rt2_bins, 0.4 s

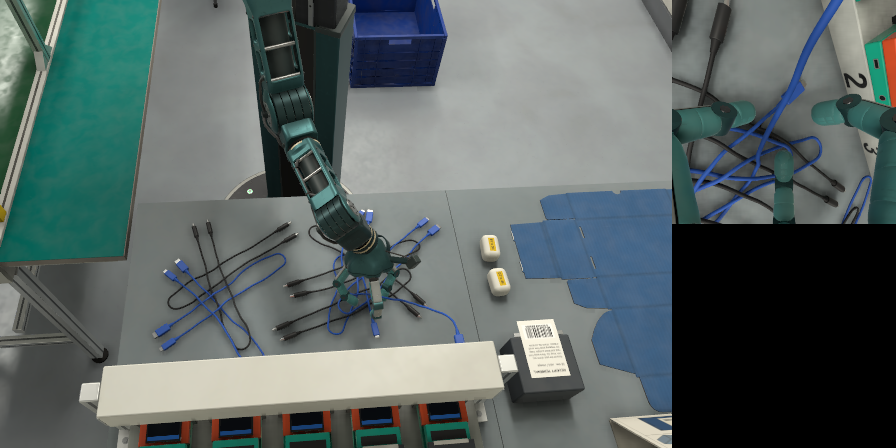R 429 380 39, 45 28 -85, 81 -52 27, 53, tips 0 -36 142, 30 17 141, -29 17 140. Base. Camera 887 429 1086, -50 -15 -85, -35 94 4

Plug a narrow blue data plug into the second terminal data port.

0 135 135 122 128 128 130 201 128 132 127 122 125 128 133 124 128 128 128 128
